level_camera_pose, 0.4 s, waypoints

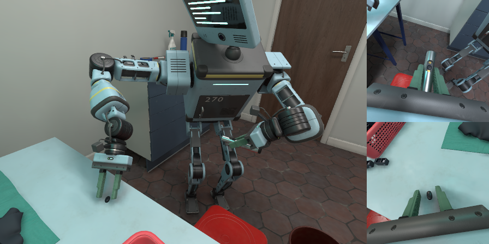R -219 479 455, -7 74 -67, -99 0 10, 35. L 197 379 612, -63 64 43, 56 0 83, 23. Camera 1222, 1 44 90, 100 -3 0
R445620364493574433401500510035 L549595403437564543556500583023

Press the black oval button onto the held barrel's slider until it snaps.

R445622364493574433401500511035 L549595403437564543556500583000
